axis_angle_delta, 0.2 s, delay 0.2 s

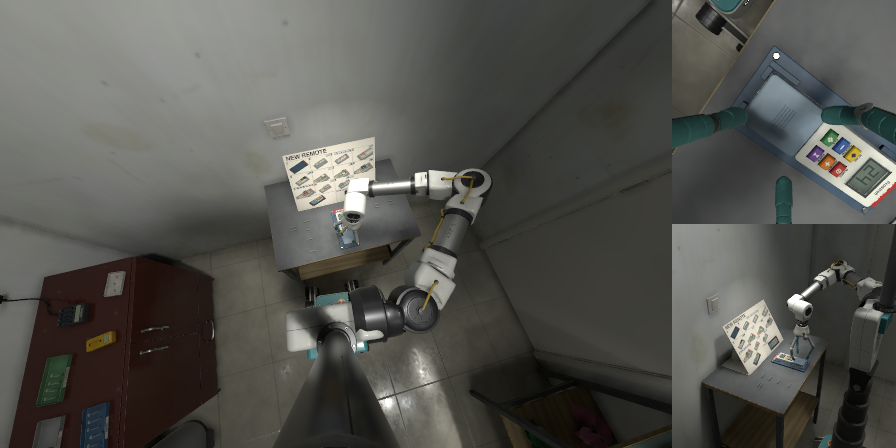R 378 -124 61, 1 0 -100, 97 23 1, 72, tips 0 -42 200, 37 21 200, -37 21 200. Base. Camera 49 -15 1066, 36 -5 -93, -14 -99 0

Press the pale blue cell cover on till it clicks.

position: 0.7 -0.6 -1.7; rotation: 0.02 0.04 1.00 4.1; gripper: 7.2; thumb: 0.0 0.0 0.0; index: 0.0 0.0 0.0; middle: 0.0 -0.1 0.0
base: 0.0 0.0 0.0
